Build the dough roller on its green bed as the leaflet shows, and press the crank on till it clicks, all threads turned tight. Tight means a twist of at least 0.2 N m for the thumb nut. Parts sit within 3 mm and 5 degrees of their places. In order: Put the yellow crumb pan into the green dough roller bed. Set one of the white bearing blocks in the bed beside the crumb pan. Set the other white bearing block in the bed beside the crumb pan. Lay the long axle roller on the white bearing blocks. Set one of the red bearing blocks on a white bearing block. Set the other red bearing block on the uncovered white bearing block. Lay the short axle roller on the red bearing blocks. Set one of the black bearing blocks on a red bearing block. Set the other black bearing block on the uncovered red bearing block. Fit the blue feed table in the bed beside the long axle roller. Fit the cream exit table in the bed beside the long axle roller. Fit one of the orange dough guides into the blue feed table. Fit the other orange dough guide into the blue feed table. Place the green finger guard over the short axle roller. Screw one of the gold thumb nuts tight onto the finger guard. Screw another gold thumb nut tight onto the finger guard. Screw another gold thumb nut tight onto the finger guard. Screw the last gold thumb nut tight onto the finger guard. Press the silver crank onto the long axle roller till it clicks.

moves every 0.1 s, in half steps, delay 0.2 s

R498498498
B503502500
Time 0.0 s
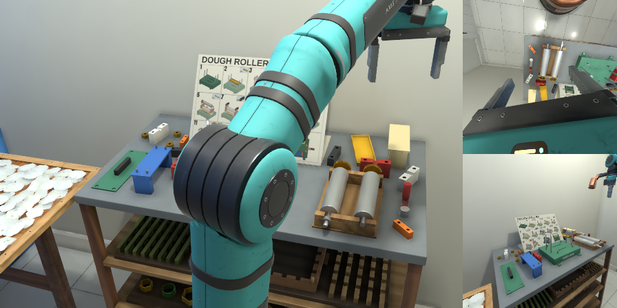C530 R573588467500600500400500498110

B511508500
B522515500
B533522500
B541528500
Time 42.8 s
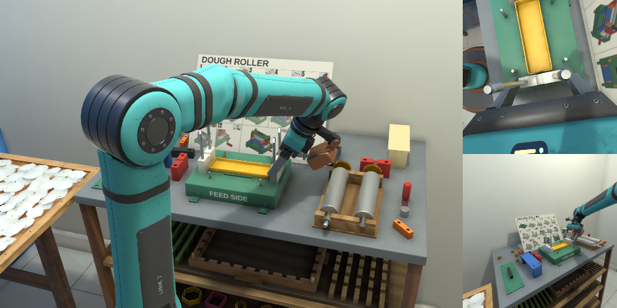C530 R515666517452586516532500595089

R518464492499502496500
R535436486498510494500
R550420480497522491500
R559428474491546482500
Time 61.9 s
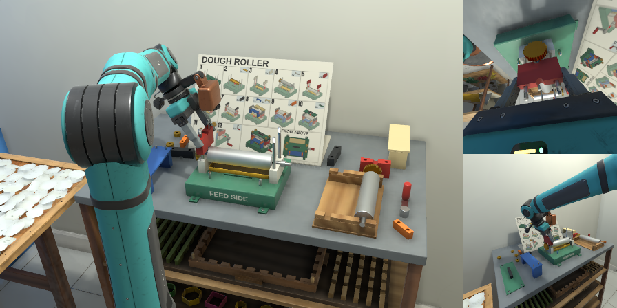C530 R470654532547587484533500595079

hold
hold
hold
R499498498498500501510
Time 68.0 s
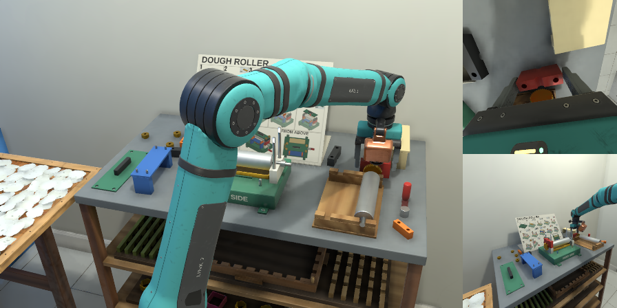C530 R585679528500600500596500471079

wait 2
R498480499
R495462497500498500500
R484430496500488500500
R470406496500476500500
R449394495502462499500
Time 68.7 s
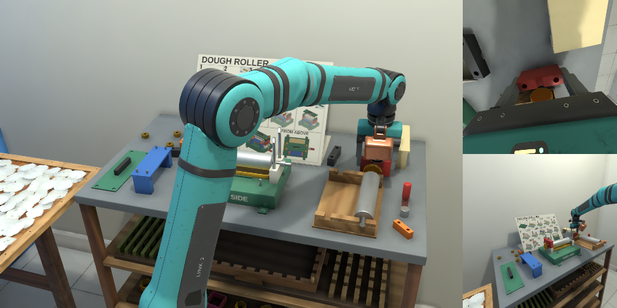C530 R584675528500600500596500472079

R433398494502452500500
R422406492500446500500
R417414492500442500500
R416422490500440502500
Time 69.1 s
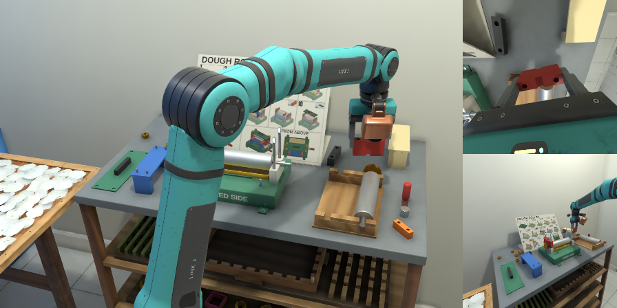C530 R575657528500600500600500497079

R415426490500438502500
R412430489500438500500
R410434485500436500500
R409436483500436500500
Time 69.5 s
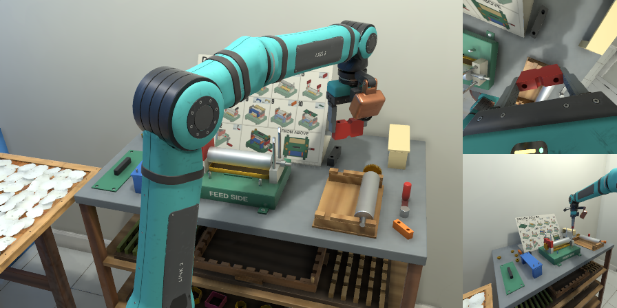C530 R557641526500600500591500541079

R406440482500438500500
R401444482500440500500
R397450477501442501500
R392460471500446503500
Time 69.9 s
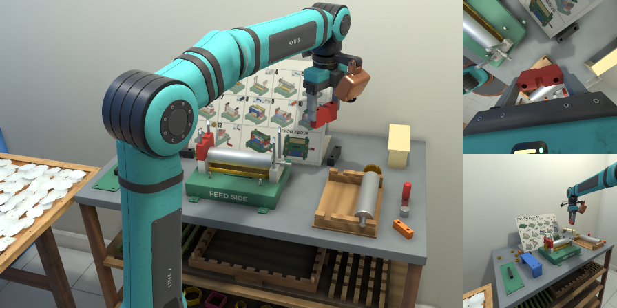C530 R542631524500600500571500570079

R392476469500450503500
R408504473500460500500
R430528478500470500500
R461538486500482500500
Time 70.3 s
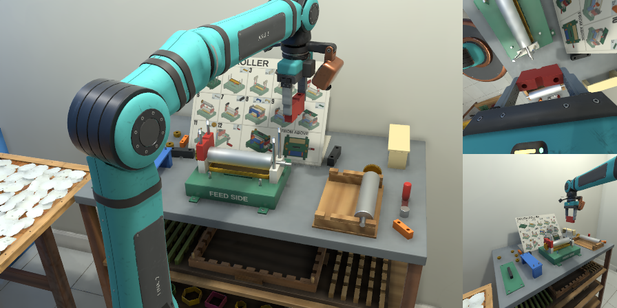C530 R522625519500600500543500591079

R482532492
R495518498
hold
hold
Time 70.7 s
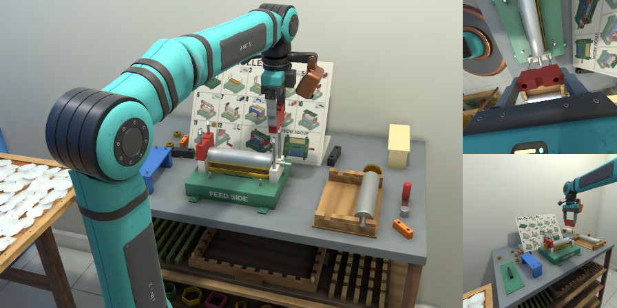C530 R516632517500600500532500595079

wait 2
R499500496
R501506496
R501510496
R499510496
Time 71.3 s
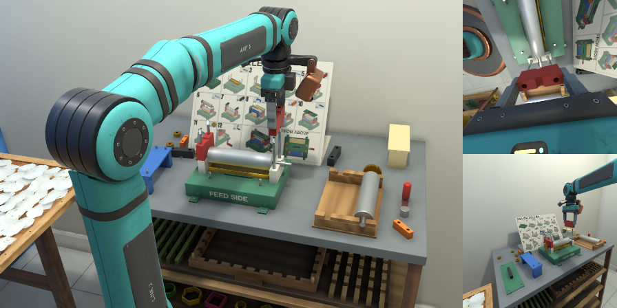C530 R516633517500600500533500595079

R497508499502500499500
R497508499
R499510498
R499510498
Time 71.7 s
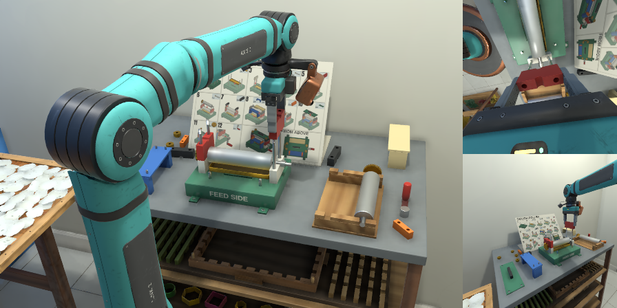C530 R516635517500600500533500595079

R499510498
R497510497
R497510497
R497508499
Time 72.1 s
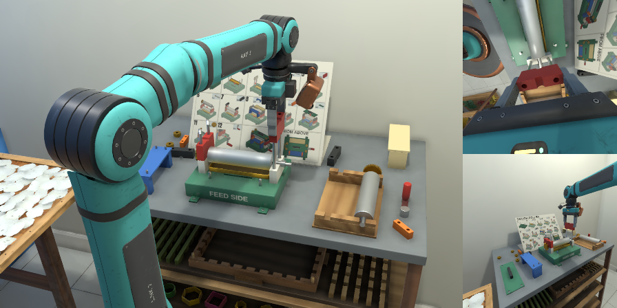C530 R516638517500600500533500595079

R499504498
hold
hold
hold
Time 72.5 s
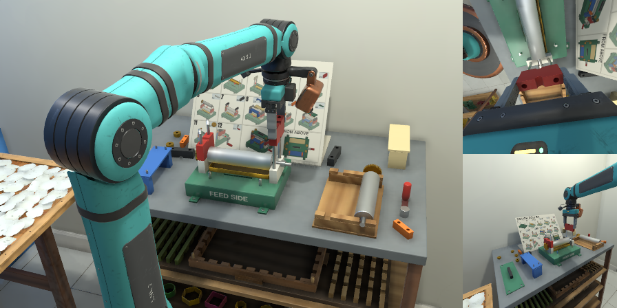C530 R516639516500600500533500595079

R497510499
R497526499
R499550498
R499566498
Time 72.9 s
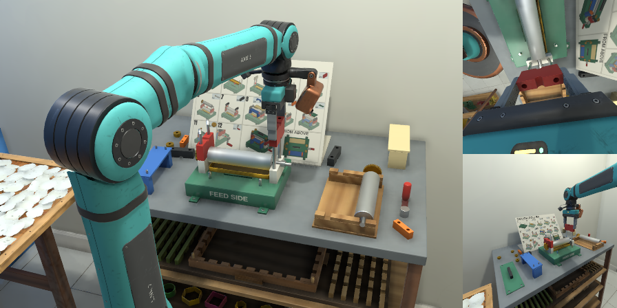C530 R516643517500600500533500595079

R499568498
R497558499
R499538496
R499524496
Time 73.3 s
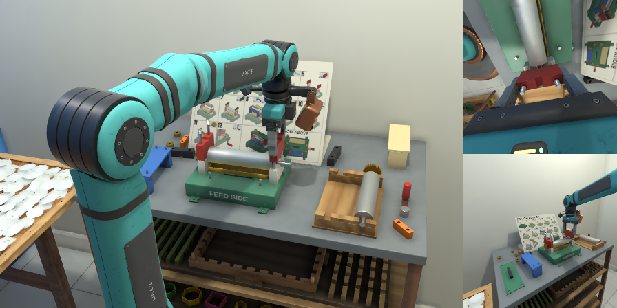C530 R516655517500600500533500595079

hold
hold
hold
R497498499500500500510
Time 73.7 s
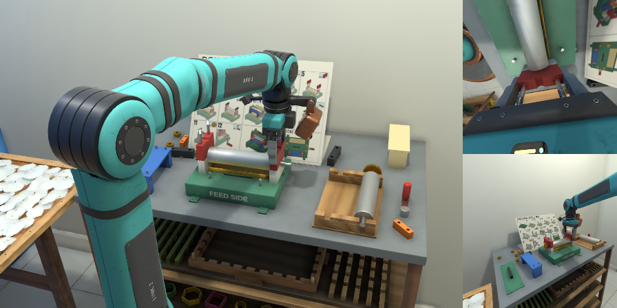C530 R516657516500600500533500595079

R497498499500500500508
hold
hold
R499494498
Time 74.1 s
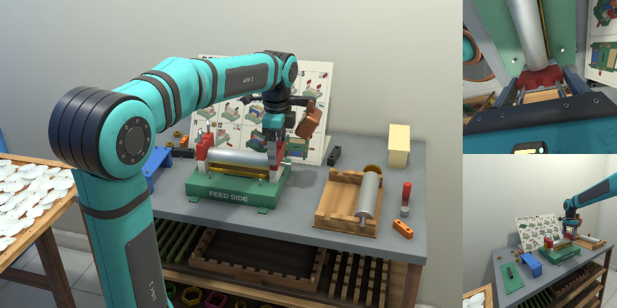C530 R516658516500600500533500595087

R499482498
R501462497500498500500
R513434494500490500500
R528416488500478500500
R554422478500462500500
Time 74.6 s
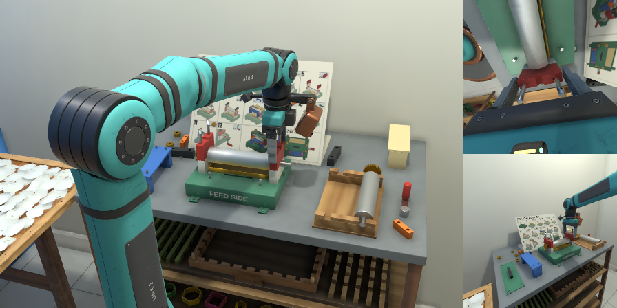C530 R517652516500600500531500595087

R576442469500448500500
R590464463500436500500
R592478461500432500500
R590490460500428500500
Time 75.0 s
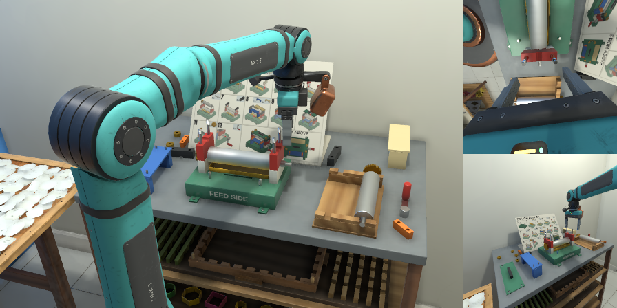C530 R527641512500600500506500600087

R585500459500428498474
R582508457500426498500
R579516456501426498500
R579524454499428497500
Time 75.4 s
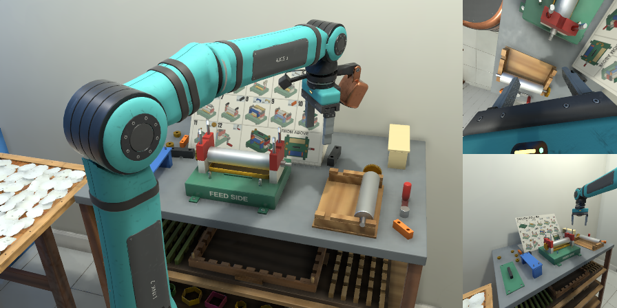C530 R544639505499600500461499592064

R577532453499430497500
R574542453498432499500
R572550457500436500500
R558556467500448500500
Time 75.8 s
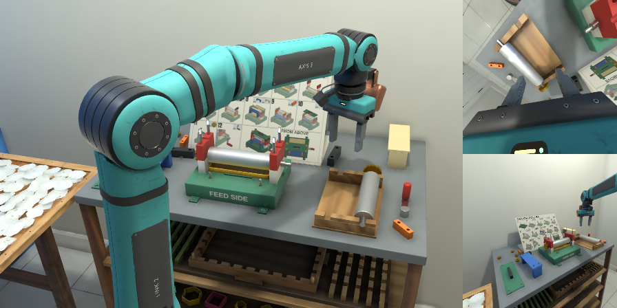C530 R559645497500600500423500564061

R541558475500460500500
R522548487499476498500
R510534492499488498500
R499516496
